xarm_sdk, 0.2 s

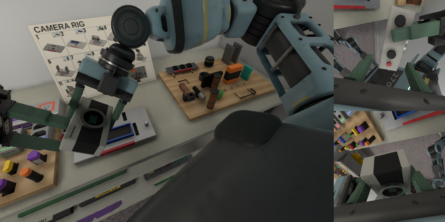R 454 -60 211, -6 69 -72, -48 -66 -58, 74. L 429 5 239, -48 -67 -57, -29 -49 82, 70. Base. Head -42 48. Camera 188 -52 464, 50 -44 -74, -66 -75 0
right.set_servo_cartesian([454.1, -60.3, 211.5, -141.1, 21.9, -19.6])
right.set_gripper_position(570)
left.set_servo_cartesian([429.4, 5.5, 239.1, 124.5, 2.2, -34.2])
left.set_gripper_position(541)
base.move(0.0, 0.0, 0.0)
head.move(-41.6, 48.1)

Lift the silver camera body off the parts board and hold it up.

right.set_servo_cartesian([454.0, -60.7, 212.5, -141.0, 22.1, -19.5])
right.set_gripper_position(493)
left.set_servo_cartesian([418.3, -10.1, 226.1, 124.6, 2.7, -34.2])
base.move(0.0, -0.1, 0.0)
head.move(-41.4, 48.1)
